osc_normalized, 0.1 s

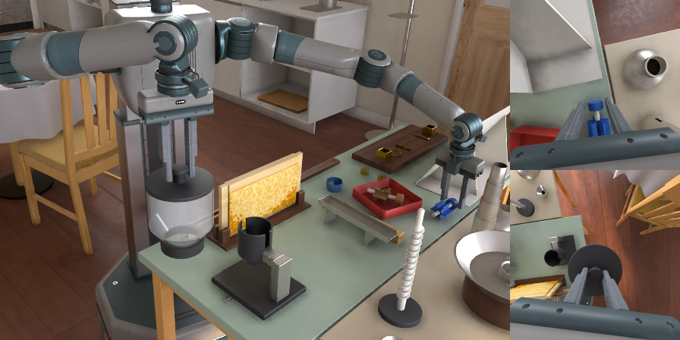R 694 -188 374, 0 0 -100, 0 -100 0, 35. L 624 720 36, -4 14 -99, 97 23 -1, 48. Base. Camera 1532 -477 849, -77 42 -47, 46 89 3

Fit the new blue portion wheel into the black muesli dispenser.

[0.000, 0.000, 0.000, 0.000, 0.000, 0.000, 0.61, 0.000, 0.003, -0.012, 0.000, 0.000, 0.000, 0.25, 0.000, 0.000, 0.000]
